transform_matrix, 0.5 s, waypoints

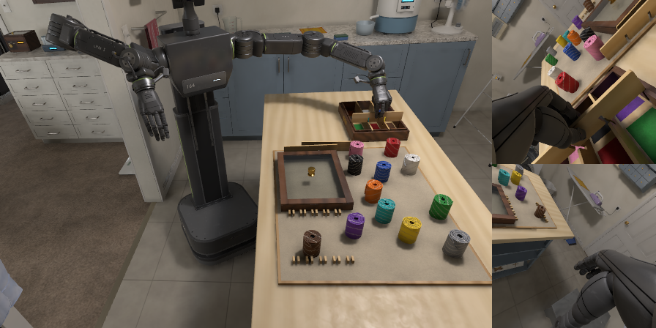R 503 -265 270, 0 0 -100, 100 0 0, 81, tips 13 -10 103, 18 89 104, 3 90 105, -11 90 102, -24 88 86. L 526 594 83, 9 7 -99, -89 45 -5, 1, tips 13 -31 105, 20 -44 106, 5 -45 105, -9 -37 47, -19 -35 42. Base. Camera 1374 -367 723, -75 31 -59, 43 90 -7
right matrix: 0.000 1.000 -0.002 0.503 1.000 0.000 0.000 -0.265 0.000 -0.002 -1.000 0.270; gripper: 0.081; thumb: 0.013 -0.010 0.103; index: 0.018 0.089 0.104; middle: 0.003 0.090 0.105; ring: -0.011 0.090 0.102; little: -0.024 0.088 0.086
left matrix: -0.443 -0.892 0.092 0.526 -0.891 0.450 0.067 0.594 -0.101 -0.052 -0.994 0.083; gripper: 0.001; thumb: 0.013 -0.031 0.105; index: 0.020 -0.044 0.106; middle: 0.005 -0.045 0.105; ring: -0.009 -0.037 0.047; little: -0.019 -0.035 0.042
base: 0.000 0.000 0.000

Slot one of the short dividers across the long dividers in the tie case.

left matrix: -0.444 -0.892 0.092 0.526 -0.890 0.450 0.067 0.594 -0.101 -0.052 -0.993 0.079; gripper: 0.000; thumb: 0.014 -0.042 0.101; index: 0.018 -0.036 0.103; middle: 0.005 -0.041 0.103; ring: -0.009 -0.036 0.047
